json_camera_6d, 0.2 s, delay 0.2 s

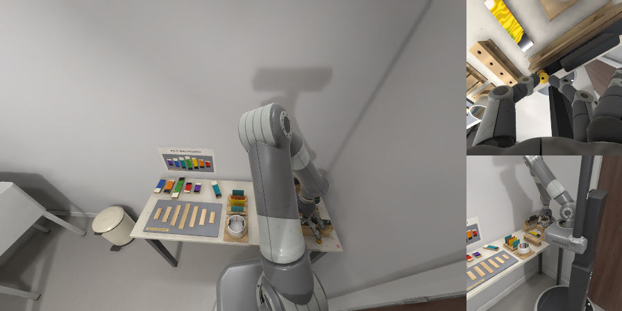R 319 317 805, 0 74 67, 76 44 -48, 15, tips 0 -20 176, 30 125 157, 0 18 178, -30 124 157. Base. Camera 923, 0 -74 -67
{"arm": {"position": [0.319, 0.317, 0.805], "rotation": [0.650, -0.509, 0.564, 0.760, 0.438, -0.480], "gripper": 0.015, "thumb": [0.000, -0.020, 0.176], "index": [0.030, 0.125, 0.157], "middle": [0.000, 0.018, 0.178], "ring": [-0.030, 0.124, 0.157]}, "base": [0.000, 0.000, 0.000]}

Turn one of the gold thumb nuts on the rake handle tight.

{"arm": {"position": [0.316, 0.321, 0.806], "rotation": [0.997, -0.050, 0.054, 0.074, 0.669, -0.740], "gripper": 0.015, "thumb": [0.000, -0.021, 0.176], "index": [0.030, 0.125, 0.157], "middle": [0.000, 0.019, 0.178], "ring": [-0.030, 0.124, 0.157]}, "base": [0.000, 0.000, 0.000]}
